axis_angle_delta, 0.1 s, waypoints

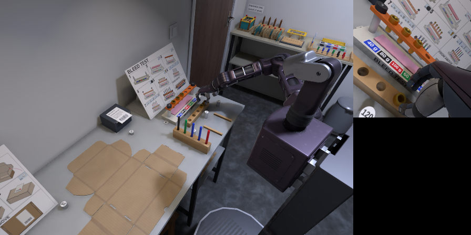R 560 -174 75, 0 0 -100, 96 28 0, 32, tips 12 17 105, 20 61 105, 5 62 106, -8 34 55, -18 33 50. Base. Camera -57 574 843, 54 -49 -69, -65 -76 3

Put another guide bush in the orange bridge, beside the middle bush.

position: 0.0 0.0 0.0; rotation: 0.04 -0.55 -0.83 0.6; gripper: 3.3; thumb: 0.0 0.0 0.0; index: 0.1 0.0 0.0; middle: 0.0 0.0 0.0; little: 0.0 0.0 0.0
base: 0.0 0.0 0.0
